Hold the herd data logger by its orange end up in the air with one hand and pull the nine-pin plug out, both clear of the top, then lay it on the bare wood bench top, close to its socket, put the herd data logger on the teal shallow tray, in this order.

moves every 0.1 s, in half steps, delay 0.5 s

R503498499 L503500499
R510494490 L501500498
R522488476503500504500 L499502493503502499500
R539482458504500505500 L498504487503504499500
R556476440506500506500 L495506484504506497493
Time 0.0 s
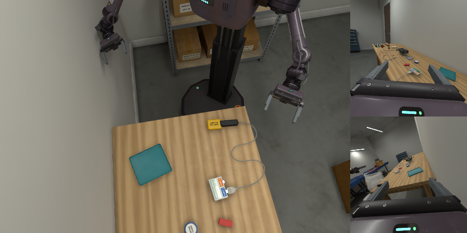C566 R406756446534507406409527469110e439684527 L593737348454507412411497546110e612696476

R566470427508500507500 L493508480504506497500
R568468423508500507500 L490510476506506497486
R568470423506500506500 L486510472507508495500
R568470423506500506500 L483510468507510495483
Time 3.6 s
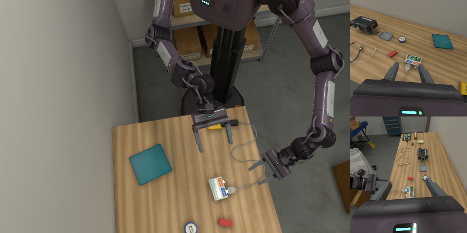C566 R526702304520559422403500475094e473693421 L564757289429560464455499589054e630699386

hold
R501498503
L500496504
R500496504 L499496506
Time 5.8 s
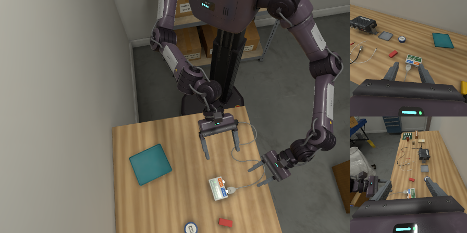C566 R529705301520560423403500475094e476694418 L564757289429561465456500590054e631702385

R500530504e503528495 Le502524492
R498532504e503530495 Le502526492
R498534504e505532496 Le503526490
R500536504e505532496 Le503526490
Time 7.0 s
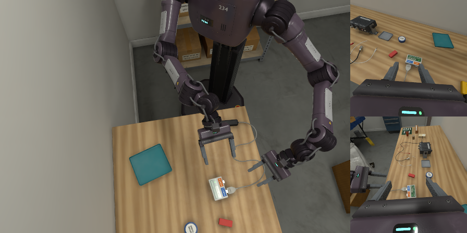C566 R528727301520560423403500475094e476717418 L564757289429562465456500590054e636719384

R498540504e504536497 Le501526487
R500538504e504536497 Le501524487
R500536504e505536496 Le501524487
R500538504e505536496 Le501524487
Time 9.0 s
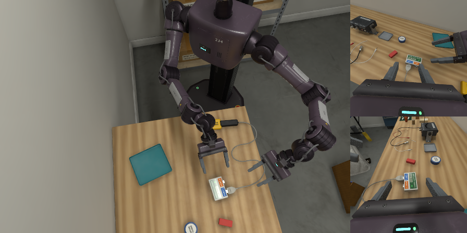C566 R528773301520560423403500475094e476762419 L564757289429562465456500590054e638746374

R498522504e502520496 Le496510491
R500520504e502518496 L500500504e498510492
R499518502e504516497 Le497510494
R499516502e504514497 Le495508493
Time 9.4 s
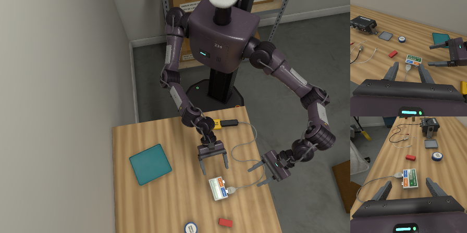C566 R529780301520560423403500475094e476770418 L564757289429562465456500590054e639749372

R500514504e504512497 Le495508493
R500512504e502508496
R498508504e502506496
R498504504e504504497 L500500504
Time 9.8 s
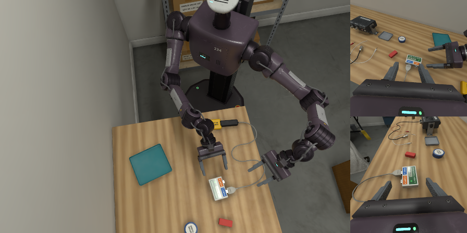C566 R528785301520560423403500475094e476775418 L564757289429561465456500590054e638751371

R501502503
R501500503
hold
hold
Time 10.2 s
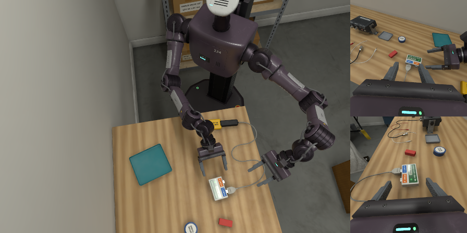C566 R528789301520560423403500475094e476778418 L564757289429561465456500590054e638752370

R500516496
R500534488
R502546483499500502500
R503548481
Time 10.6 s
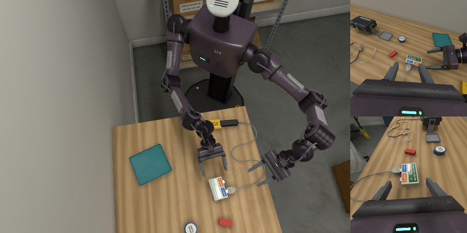C566 R529789301520560423403500475094e477778418 L564757289429561465456500590054e638753370

R502544485
R501536489500500500460
R501526494500500500460
R502516496500500500460
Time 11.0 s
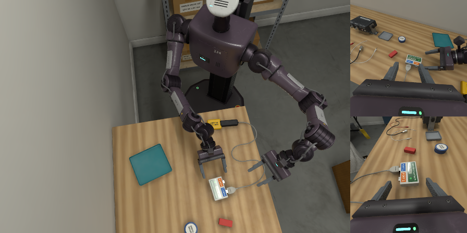C566 R529796298520560423403500475094e477778418 L564757289429561465456500590054e638753370

R500508500
R499500502500500500460
R498500504500500500460
R498500504500500500490
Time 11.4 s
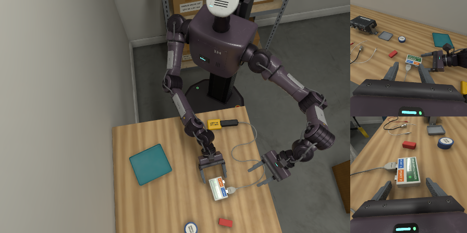C566 R529804295519560423403499475094e478777417 L564757289429561465456500590054e638753370

R498500504500500500490
R498500504500500500490
hold
hold
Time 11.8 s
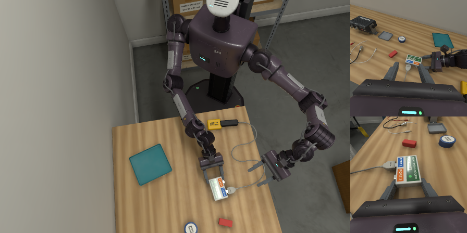C566 R530805294520560423403499475066e479777417 L564757289429561465456500590054e638753370

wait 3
R498486504 L485498506500502500500e496498495
R495470504 L468498508500504500500e494488490
R488444505 L449500510500508500500e485494485
R478430511 L431500512500510500500e476496478
R463430514 L418506512500512500500e468496471
R450436516498502499500 L415508510500514500500e463494468
R439444519 L416516508500514500500e464494471
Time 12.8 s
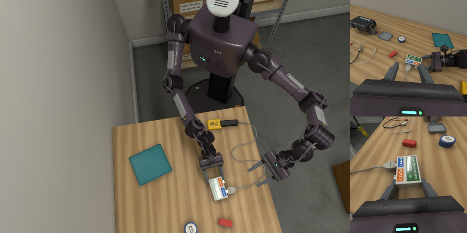C566 R529804294519561423403499475065e479776417 L562757289429562466457500590054e637751369

R436452522 L418522507499512502500e464496471
R434460521e476504510 L433526506499510502500e463508475
R437470520 L449526501498508499500
R452480517 L467524502500506500500
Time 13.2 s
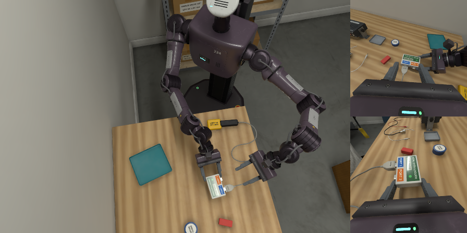C566 R523791296519561423403499475065e474775417 L546759291426562472465500594054e631750364

R468486512 L478516502499504502500
R486492508 L492510502
R495496504
hold
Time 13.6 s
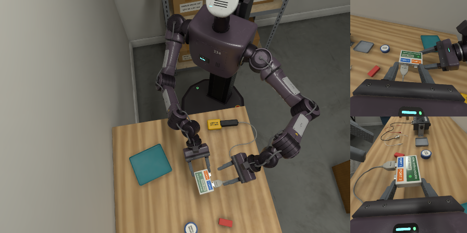C566 R510782299519560423403500476065e470776418 L531763292424561478472500596054e626750360

hold
R499496502498500499500
hold
L495502502
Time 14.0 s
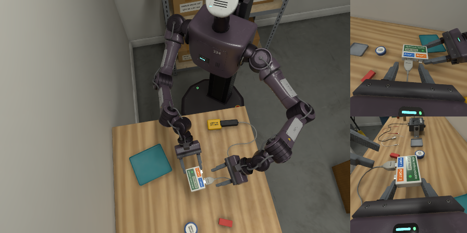C566 R503779302519560423403500476065e466776420 L526767291423561481476500597054e622752358

R500498504 L486512501
L478524499
L473530499
L476530498
L479526500
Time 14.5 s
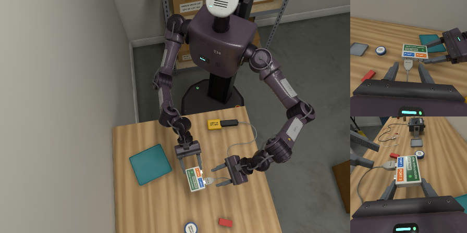C566 R503779301519560422403500476065e466776420 L525768291423561481476500597054e622752358

L484520500501500498460
L488512500501500498460
L492506502500500500460
hold
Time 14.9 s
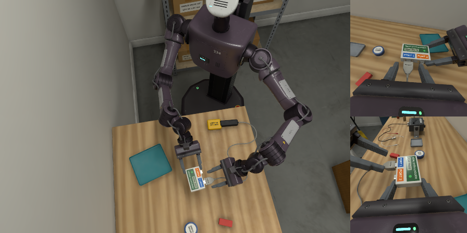C566 R503780301519560422403500476065e466776420 L520774290423561481476500597054e619755357

L501498503497500501460
L501496503497500501464
L500496504500500500500
hold
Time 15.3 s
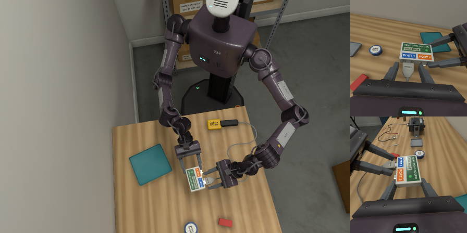C566 R503780301519560422403500476065e466776420 L517778290424562481476499597051e617756356

hold
L500498504
hold
hold
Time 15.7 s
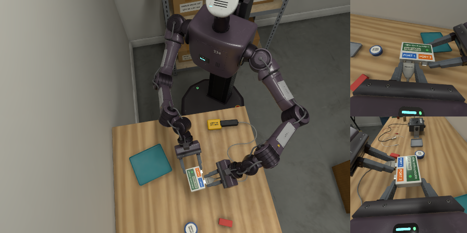C566 R503779302519560422403500476065e466776420 L517778289424562481476500597030e618756356

L503498504
L506498506
L511498506
L514496508
L518498510
L520498509
L525498509
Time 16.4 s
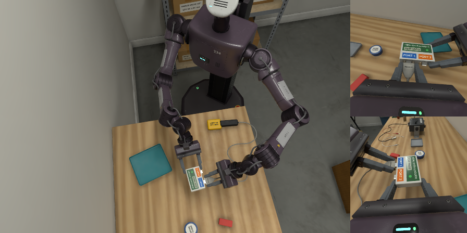C566 R503780302520560423403500475065e466776420 L518778290424562481476500597030e618756357

L527500508
L527500508
L524500506
L511496506
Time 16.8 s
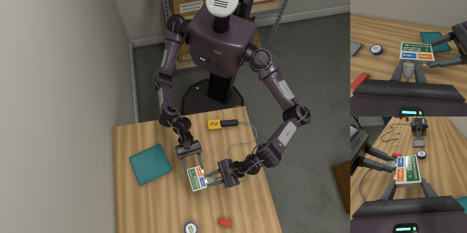C566 R504779302522560423404500472065e466776420 L520778290423561481476500597030e620756358

hold
hold
hold
L498512504
